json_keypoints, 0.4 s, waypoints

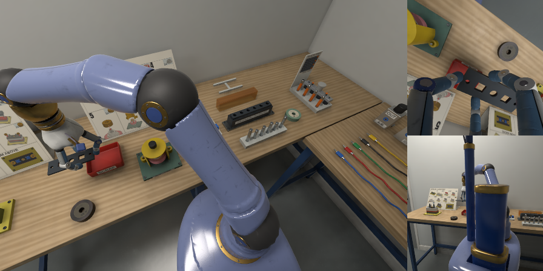R 367 425 184, -4 1 -100, -19 98 2, 50, tips 0 -31 146, 30 17 146, -29 18 146. Base. Head -14 54. Camera 11 133 666, 57 -14 -81, -24 -97 0
{"arm": {"points": [372.1, 423.3, 304.2, 373.4, 390.6, 183.5, 360.3, 459.5, 185.1], "thumb": [0.0, -31.0, 145.8], "index": [29.7, 17.4, 146.2], "middle": [-28.8, 17.5, 146.4]}, "base": [0.0, 0.0, 0.000], "head": [-0.246, 0.943]}

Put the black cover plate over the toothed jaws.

{"arm": {"points": [372.9, 423.7, 303.7, 372.6, 398.1, 183.2, 362.2, 452.5, 184.4], "thumb": [0.0, -22.6, 143.0], "index": [12.7, 11.1, 140.2], "middle": [-11.9, 11.9, 141.2]}, "base": [-14.8, 76.0, 0.000]}
